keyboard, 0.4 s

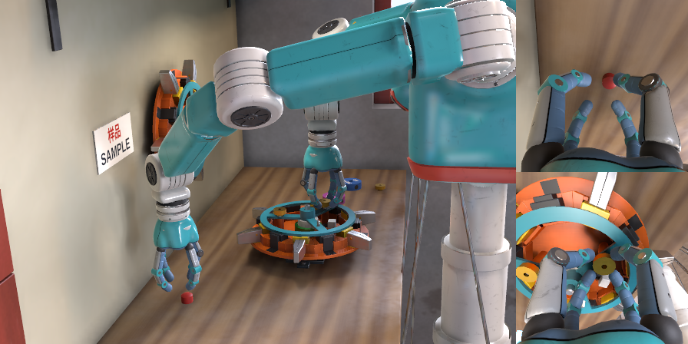R 121 490 1380, 0 100 -1, 80 -1 -60, 30, tips 0 -21 122, 23 0 123, 0 22 122, -21 0 122. L -171 546 1135, 0 100 1, 67 -1 74, 41, tips 0 27 123, 26 0 123, 0 -27 123, -27 0 123. Base. Camera 592, -1 29 96, 100 5 0

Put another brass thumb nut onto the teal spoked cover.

R> q48 z2 thumb 0 -1 1 middle 0 1 1 ring -1 0 1
